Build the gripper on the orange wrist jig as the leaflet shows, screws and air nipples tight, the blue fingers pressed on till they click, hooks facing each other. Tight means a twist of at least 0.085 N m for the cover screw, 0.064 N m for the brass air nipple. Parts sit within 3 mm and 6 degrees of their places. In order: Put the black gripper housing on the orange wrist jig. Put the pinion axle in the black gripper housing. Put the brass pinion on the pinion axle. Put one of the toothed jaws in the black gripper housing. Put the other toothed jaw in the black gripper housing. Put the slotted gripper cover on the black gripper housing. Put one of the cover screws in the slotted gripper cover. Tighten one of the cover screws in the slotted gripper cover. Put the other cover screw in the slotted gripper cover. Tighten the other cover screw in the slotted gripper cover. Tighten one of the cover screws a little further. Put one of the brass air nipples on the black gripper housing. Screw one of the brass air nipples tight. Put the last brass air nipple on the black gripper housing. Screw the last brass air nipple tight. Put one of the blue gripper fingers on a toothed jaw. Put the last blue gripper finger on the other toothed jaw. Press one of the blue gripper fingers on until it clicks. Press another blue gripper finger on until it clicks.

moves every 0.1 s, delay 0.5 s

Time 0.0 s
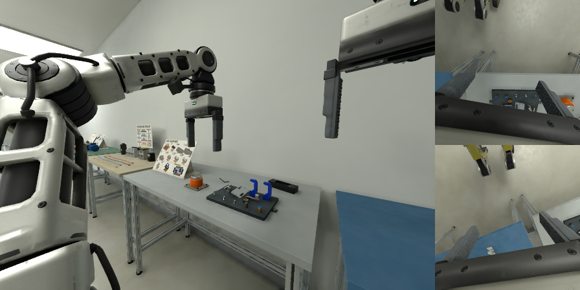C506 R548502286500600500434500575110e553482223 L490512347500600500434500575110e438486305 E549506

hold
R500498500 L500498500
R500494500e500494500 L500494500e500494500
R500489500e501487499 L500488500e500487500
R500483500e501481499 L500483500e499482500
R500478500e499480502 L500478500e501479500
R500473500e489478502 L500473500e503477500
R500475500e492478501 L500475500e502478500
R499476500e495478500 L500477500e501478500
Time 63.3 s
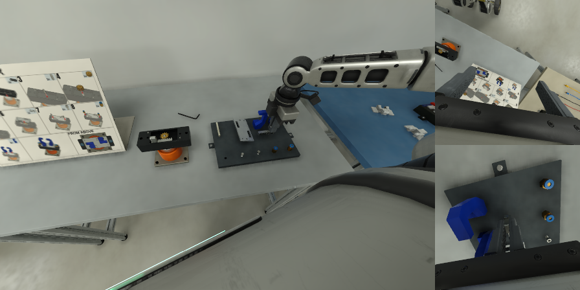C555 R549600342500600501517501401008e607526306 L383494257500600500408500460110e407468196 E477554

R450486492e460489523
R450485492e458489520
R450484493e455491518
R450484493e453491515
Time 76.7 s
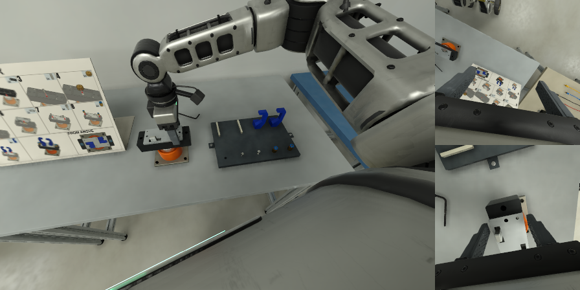C555 R468588324500600502517502401068e538517329 L383493257500600500408500460110e407468196 E477554

R548512494500480499500
R548514494500479500500
R548515494500479500500e546504491
R548516494500479499500
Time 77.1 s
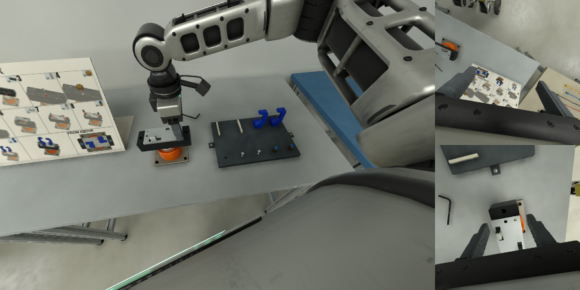C555 R476582323500600500526501403068e549513330 L383493257500600500408500460110e407468196 E477554

R547516494500479499500
R545520494500480499500
R540525494500482500500
R528526496500488500500
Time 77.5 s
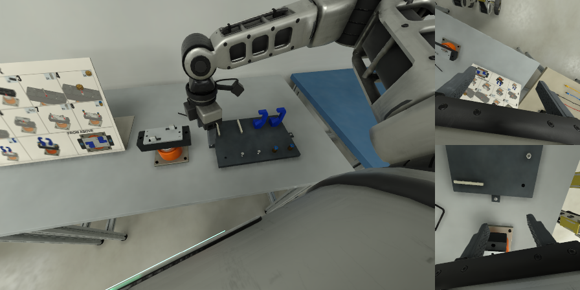C555 R496587321499600500553501415068e569516328 L382493257500600500408500460110e407468196 E477554

R515523498499494499500
R506514500500498499500
hold
R500500500500500500500
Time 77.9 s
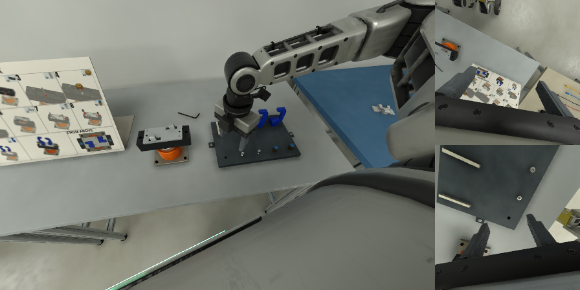C555 R516594319500600501576501435068e587521321 L383492257500600500408500460110e407467196 E477554

hold
R500500500
R500501500500500500460
R499506499500500500460
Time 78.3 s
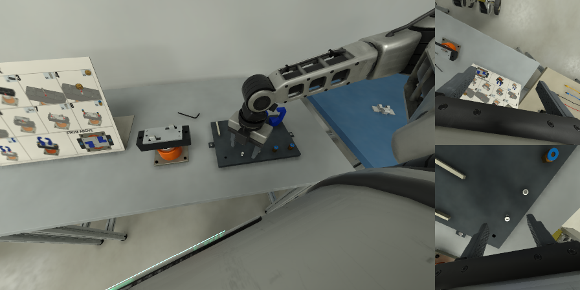C555 R522602318500600500581500442068e590524320 L383493257500600500408500460110e407467196 E477554

R498511499500500500469
R498513499
R499511500
R500507500
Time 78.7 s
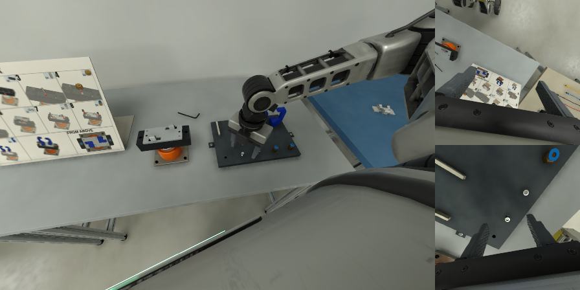C555 R522602318500600500582500442067e590524320 L383492257500600500408500460110e407467196 E477554

R500502500
hold
hold
hold
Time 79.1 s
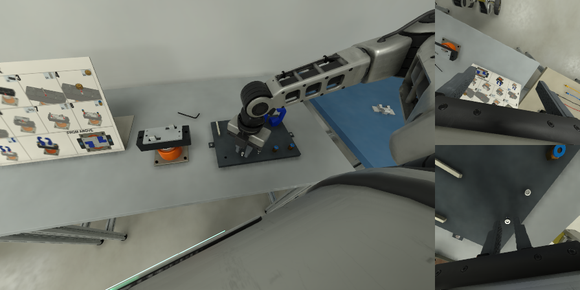C555 R521607317500600500582500442022e588526321 L383492257500600500408500460110e407467196 E477554

R500500500500500500478
hold
hold
hold
R500498500
